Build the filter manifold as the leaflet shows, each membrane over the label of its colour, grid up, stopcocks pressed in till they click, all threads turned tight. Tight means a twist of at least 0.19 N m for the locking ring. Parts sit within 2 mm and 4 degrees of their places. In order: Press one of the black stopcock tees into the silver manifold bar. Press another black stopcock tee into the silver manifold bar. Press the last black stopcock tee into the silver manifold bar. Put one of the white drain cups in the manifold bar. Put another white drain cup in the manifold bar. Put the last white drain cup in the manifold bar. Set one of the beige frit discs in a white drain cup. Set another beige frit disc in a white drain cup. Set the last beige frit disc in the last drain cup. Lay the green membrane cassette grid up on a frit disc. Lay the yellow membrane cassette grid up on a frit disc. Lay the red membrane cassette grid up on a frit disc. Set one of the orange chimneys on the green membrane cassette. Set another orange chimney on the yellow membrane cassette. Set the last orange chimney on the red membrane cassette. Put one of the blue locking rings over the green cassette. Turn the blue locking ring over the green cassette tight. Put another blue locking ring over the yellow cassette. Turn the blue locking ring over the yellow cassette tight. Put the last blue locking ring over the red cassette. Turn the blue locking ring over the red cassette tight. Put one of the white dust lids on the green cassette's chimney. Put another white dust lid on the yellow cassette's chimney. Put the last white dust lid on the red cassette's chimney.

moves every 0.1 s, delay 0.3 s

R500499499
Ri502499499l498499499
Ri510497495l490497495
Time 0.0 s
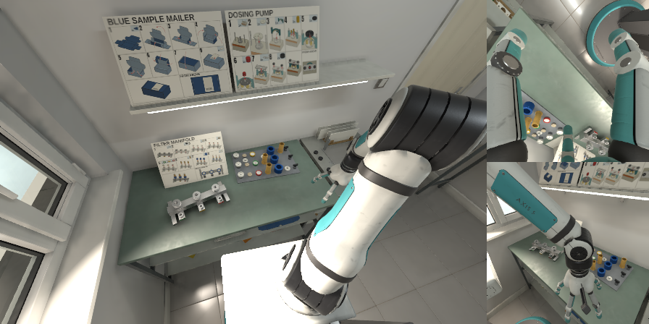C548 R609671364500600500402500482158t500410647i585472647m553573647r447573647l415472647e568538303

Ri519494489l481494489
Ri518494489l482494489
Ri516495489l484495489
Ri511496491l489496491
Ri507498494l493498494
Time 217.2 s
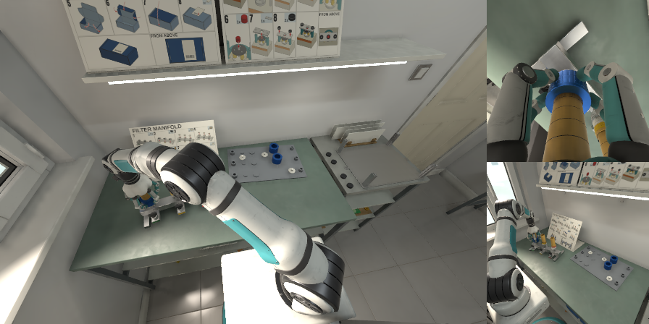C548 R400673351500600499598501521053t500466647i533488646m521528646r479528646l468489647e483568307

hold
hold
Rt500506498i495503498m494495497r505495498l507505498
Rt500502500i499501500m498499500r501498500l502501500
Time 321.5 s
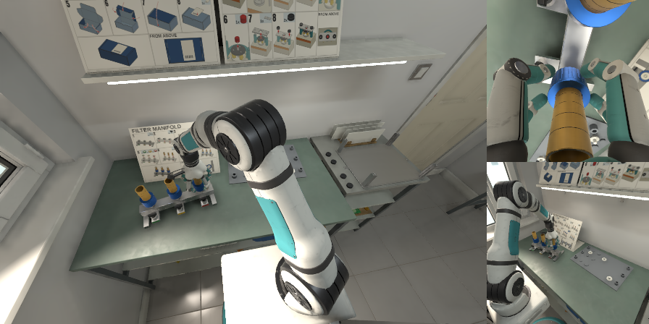C548 R453672371499600500517500599066t500459646i539487647m524533647r476533647l461487647e509548312

R501499500500447500500
R501499500500447500500
R501499499501448500500
R501499499501448500500
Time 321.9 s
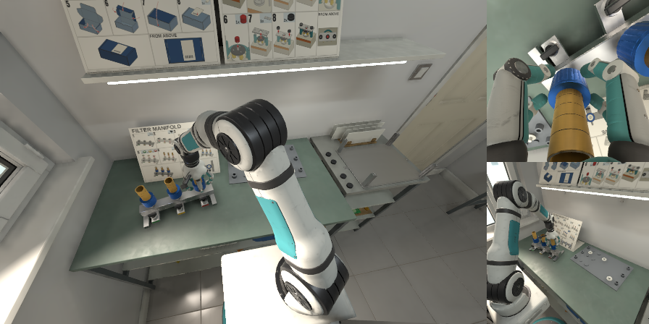C548 R453672371499600500450500587066t500459646i539487647m524533647r476533647l461487647e509548312

R501498499500447500500
R501499499500447500500
R501499499501447500500
R501499499501447500500
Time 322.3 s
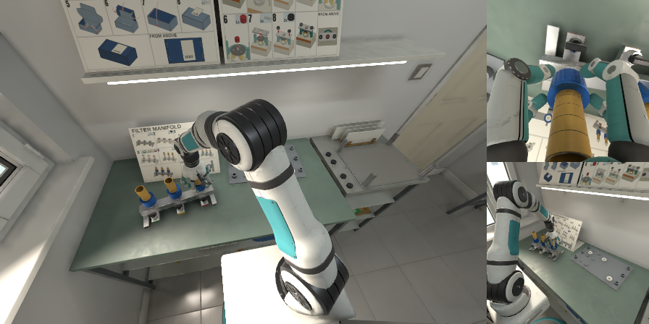C548 R453672371499600500401499516066t500459646i539487647m524533647r476533647l461487647e509548312

R501498499500447500500
R501499499500448500500
R501499500501448500500
R502499499501447500500
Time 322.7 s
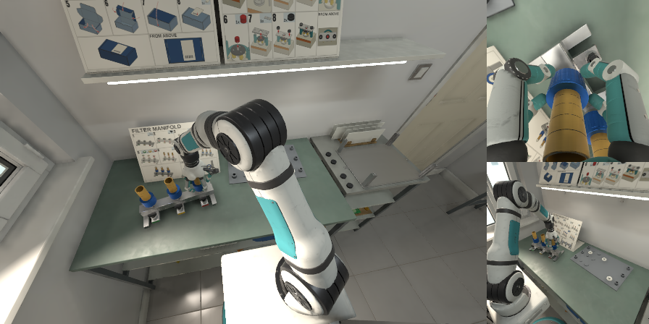C548 R453672371499600500414500449066t500459646i539487647m524533647r476533647l461487647e509548312

R502499499500447500500
R501499499500450500500
R501499500500467500500
hold
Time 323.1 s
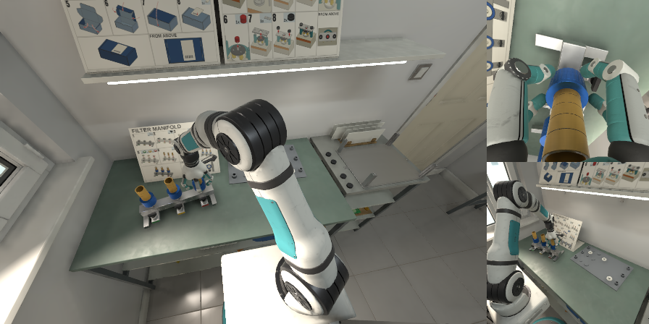C548 R453672371500600500485500401066t500459646i539487647m524533647r476533647l461487647e509548312

R501498499500498500500
Rt500501500i499500500m499498500r501498500l501501500
R501499499t500504500i495502500m496495500r503495500l504502500
Rl505502500
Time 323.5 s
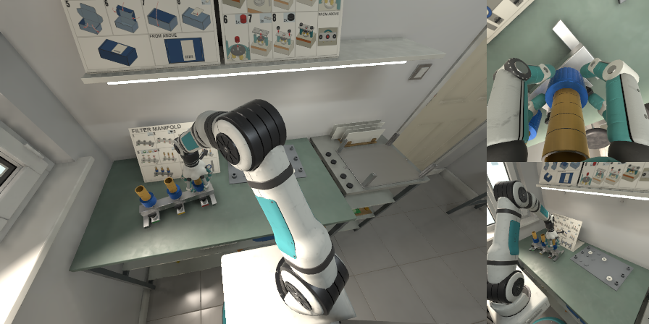C548 R453672371500600500524500403066t500459646i539487647m524533647r476533647l461487647e509548312

Rt500504500i495502500m496495500r503495500l505501500
Rt500504500i495501500m496495500r504496500l505501500
Rt500502500i495501500m496495500r501499500l500499500
Rt500501500i499500500m499498499r501498499l501500500
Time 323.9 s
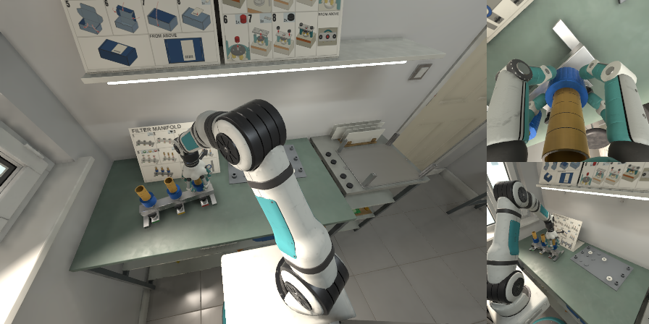C548 R453672371500600500524500403058t500462646i536488647m522530647r478529647l464489647e509548312

Rt500504499i495502498m496495497r504494497l506502498
Rt500507497i491503496m494491495r507490495l512504496
Rm494492496r507491496
R501498499500502500500t500507498
R501498499500519500500
R501498500500540500500
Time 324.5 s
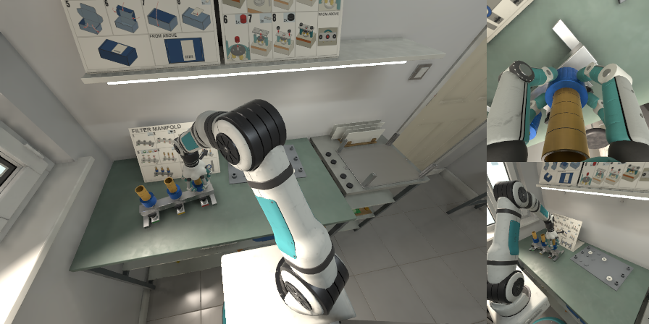C548 R453672371500600500524500403052t500464646i532490646m519526647r480527646l466489647e509548312

R501498500500550500500
R502498500500552500500
R502498500500552500500
R502498500500552500500
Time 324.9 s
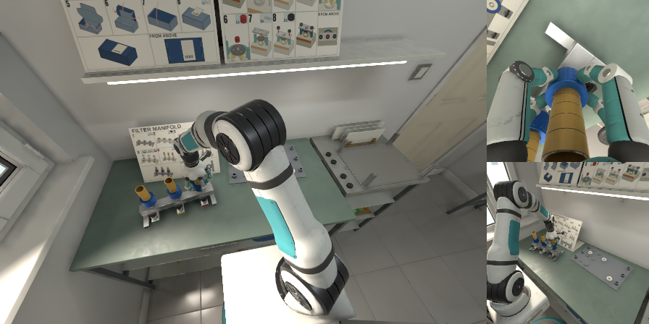C548 R453672371500600500485500401052t500464646i532489646m519526647r480527647l466490647e509548312

R502498499500552500500
R502498499500553500500r505490497l510501497
R503498499500553500500
R503498499500552500500
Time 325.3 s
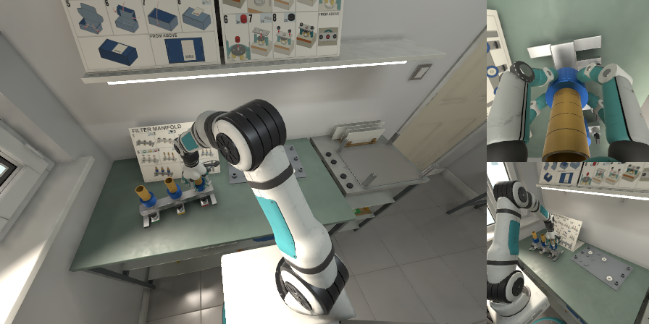C548 R453672371500600500426500432052t500465646i532490646m519527647r481528647l466490647e510548312

R503498499500552500500
R503498499499552500500
R503498499499552500500
R503498499499552500500
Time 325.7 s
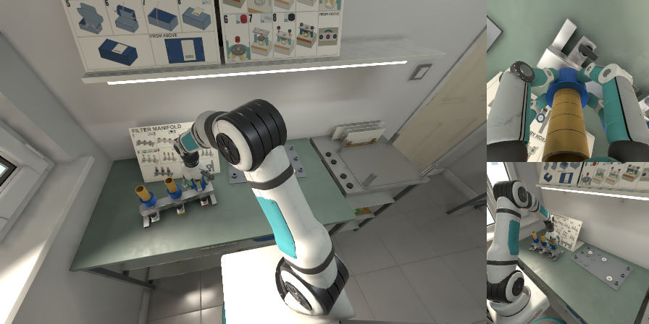C548 R453672371499600501400499504053t500465646i532490646m519527647r480528647l466490647e510548311

R503498499500552500500
R503498498500553500500
R503498498499553500500
R503498498499552500500
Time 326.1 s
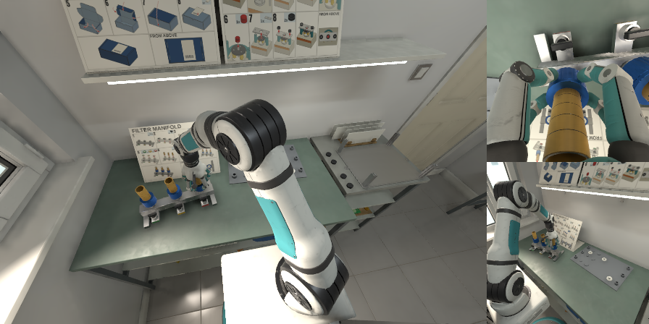C548 R453672371499600500431499573053t500465646i532490646m520527647r480528647l466490647e510548312

R503498498499552500500i491503497m492492496r504489496
R503498498500552500500
R502498498500552500500
R502498498500550500500i491507497m489494497l510498497
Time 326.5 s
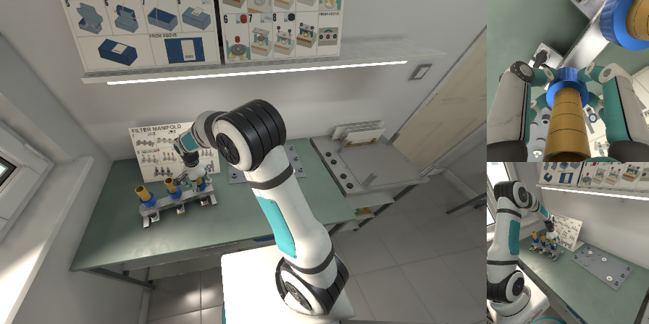C548 R453672371500600500503500600052t500465646i533489646m520526647r481528647l467490646e510548311

R502498498499534501500
R502498498500514501500i492511496m488494496r502489496l509497497
hold
hold
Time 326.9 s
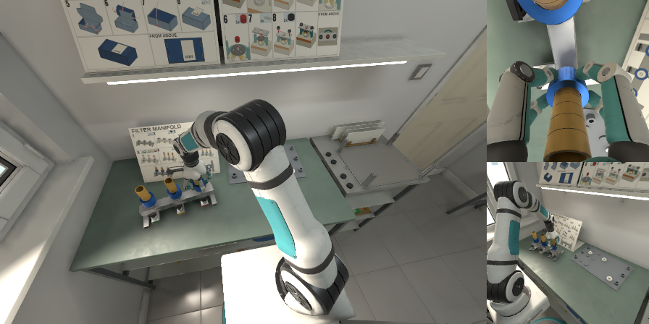C548 R453672371500600500575500567052t500464646i533487647m521526647r482528647l467491646e510548312

Rt500505498i493506497m492495497r502492497l508499498
Rt500502499i497502499m497498499r500497499l503499499
Rt500499500i500499500m501500500r500500501l499500500
Ri500499500r499500500
Rt500499500i501500500m500501500r499500500
Rt500499500i501500500r499500499l499499500
Rt500497500i502499500m500502500r498502500l497499500
Rt500496500i505498499m502506499r496505499l496498500
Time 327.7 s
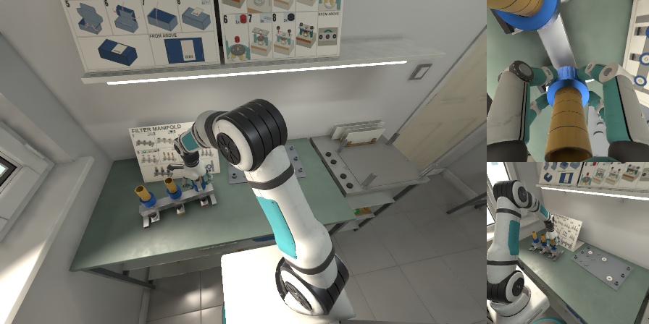C548 R453672371499600500578500562056t500463647i535488647m523527648r481529647l465491646e510548311

Rt500497500i503499500m502507499r496504500l497498500
Rt500499500i502500500m501504499l498498500
hold
R501491500r499500500
R501481499
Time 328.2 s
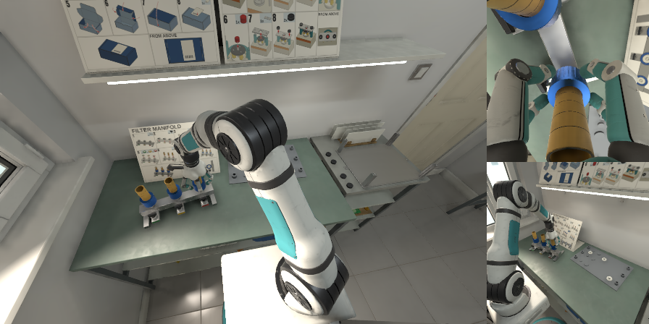C548 R453672371499600500579500562065t500459647i539487647m524532647r478533646l462489646e510548311

R501472499500500500500
R502467499
R501463500
R501461500t500502500i498501500m499499500r501499500l501500500
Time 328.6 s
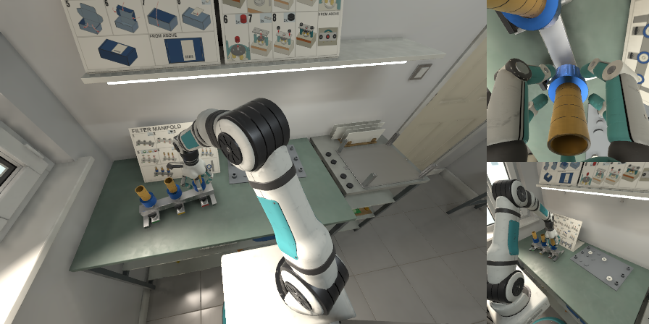C548 R453668371499600500579500562066t500459647i539487647m524534646r476533647l461488646e511546310

R502462500t500505500i495502500m497496500r503496500l505501500
R504466502t500508500i492503500m495493500r505493500l508502500
R509477508500498500500t500510500i490503500m494492500r506491500l510503500
R514489516500496500500t500511500i489503500m494491500r507491500l511503500
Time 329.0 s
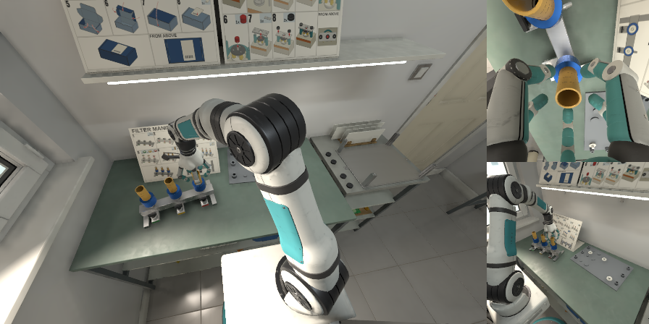C548 R453653371499600500579500562066t500460647i539488647m524533646r476533647l461488646e515542306

R522499526500495500500t500510500m493491500r506491500l510503500
R528506533500493500500t500505500i494502500m497496500r503495500l505502500
R531513537500492500500t500503500i495502500m497496500r503496500l504502500
R532518538500492499500t500503499i494502498m497496498r503496498l505502498
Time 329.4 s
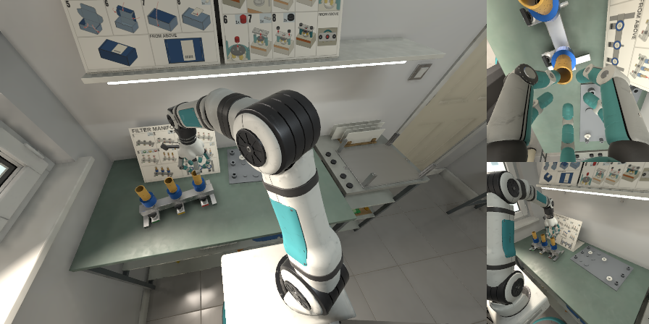C548 R456643376499600500577500564044t500471647i529491647m518525647r482524647l471491647e518540305

R532520538500492499500t500501500i498501500m499499500r501499500l501500500
R531521537501492500500m499499500l501500500
R531521537501493500500i501500500
R531521537501493500500
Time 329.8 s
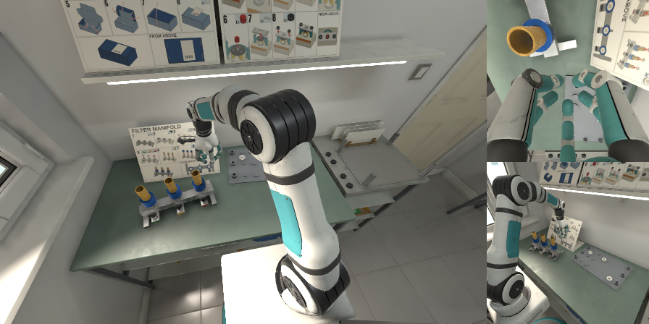C548 R470650393500600499568500573029t500478646i521493646m513518646r487517646l479493646e520546316

R531521537501492500500
R531521537501492500500
R531521537500492500500
R531521537500492500500
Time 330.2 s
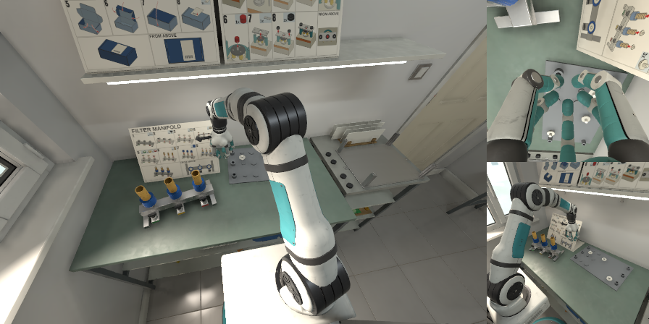C548 R482658408500600500561500580029t500477647i521493646m513518646r487518647l479493646e522551325

R529520535501493500500
R526518531501494500500
R521513524501495500500
R515508516501496500500
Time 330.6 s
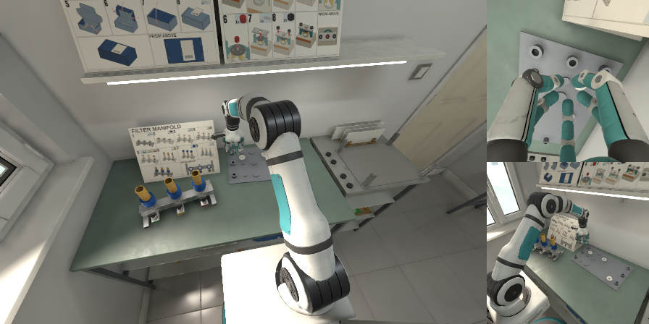C548 R494668424500600499550501586029t500477647i521493646m513518646r487518647l479493646e525562337

R508503508
hold
hold
hold
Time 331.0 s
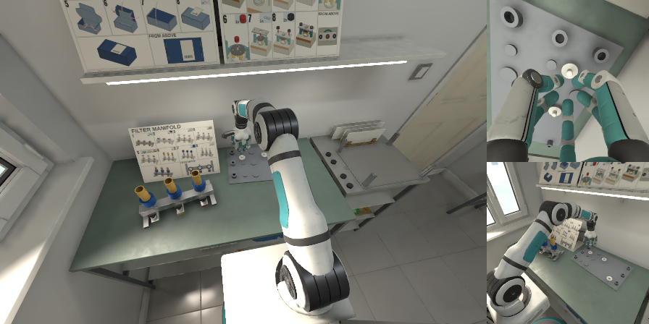C548 R503674435500600500543500590029t500477647i521493646m513518646r487518647l479493646e527571344

hold
R501500499
R501501499
hold
hold
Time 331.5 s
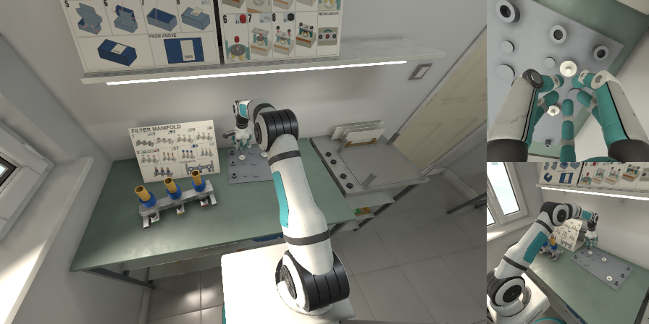C548 R504675436500600500543500590029t500477647i521493646m513518646r487518647l479493646e528572345

R501499499
hold
R501500499
R501509499
R500520499
R500531499
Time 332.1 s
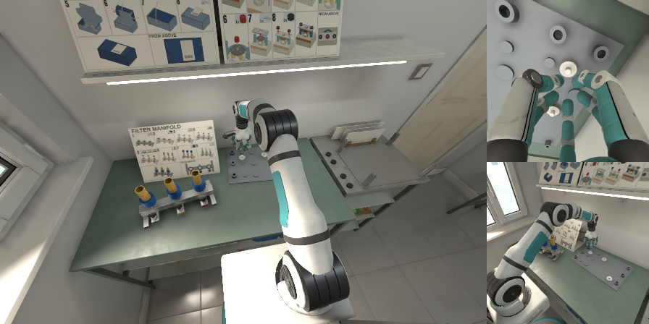C548 R504675436500600500543500590029t500477647i521493646m513518646r487518647l479493646e528572345

R500536500
R501531499
R501522499
R501511499
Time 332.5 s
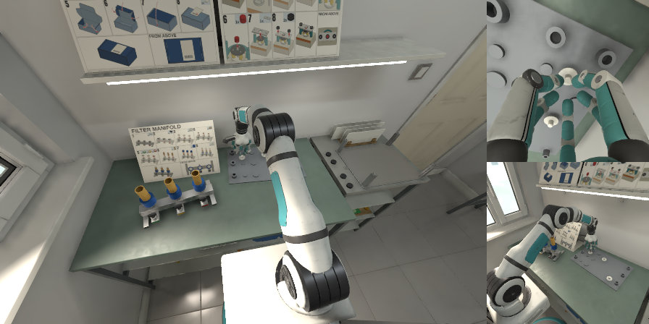C548 R503688436500600500543500590029t500477647i521493646m513518646r487518647l479493646e527578348

hold
hold
Rt500502500i499500500m500499500r501498500l501500500
Rt500505500i496501500m498496500r503496500l504501500
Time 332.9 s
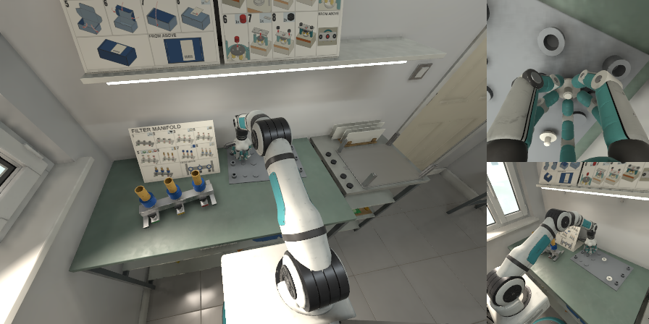C548 R503694436500600500543500590029t500477647i521493646m513518646r487518647l479493646e526582349

Rt500505500m497496500r504495500
Rt500505500i496501500m497496500r504495500l505502500
Rt500505500i500500499m500500499r501499499l500500499
Rt500503499i496501498m497497498r504495497l504502498
Rt500504498i493502497m495494497r505493496l507502497
